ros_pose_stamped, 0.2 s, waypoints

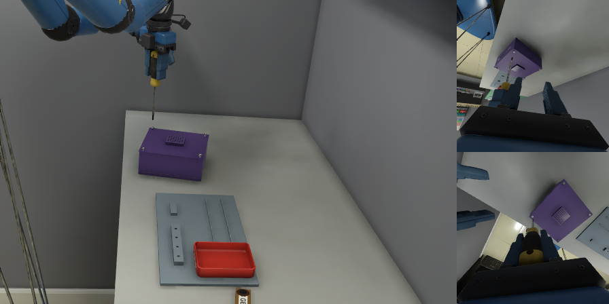R 525 240 243, 2 2 -100, 33 -94 -2, 33. L 587 329 247, 11 -59 -80, 99 7 9, 44. Base. Camera -185 -1236 735, 51 76 -40, 85 -51 11
right_pose: {position: {x: 0.5250, y: 0.2403, z: 0.2429}, orientation: {x: -0.985, y: -0.170, z: -0.010, w: 0.010}}
right_gripper: {position: 0.0326}
left_pose: {position: {x: 0.5875, y: 0.3288, z: 0.2470}, orientation: {x: 0.658, y: 0.684, z: -0.182, w: 0.257}}
left_gripper: {position: 0.0442}
base: {forward: 0.0000, left: 0.0000, turn_left: 0.000}

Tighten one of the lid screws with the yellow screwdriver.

right_pose: {position: {x: 0.5248, y: 0.2408, z: 0.2431}, orientation: {x: -0.986, y: -0.168, z: -0.010, w: 0.010}}
right_gripper: {position: 0.0000}
left_pose: {position: {x: 0.5872, y: 0.3292, z: 0.2469}, orientation: {x: 0.660, y: 0.681, z: -0.186, w: 0.256}}
base: {forward: 0.0002, left: 0.0003, turn_left: 0.000}
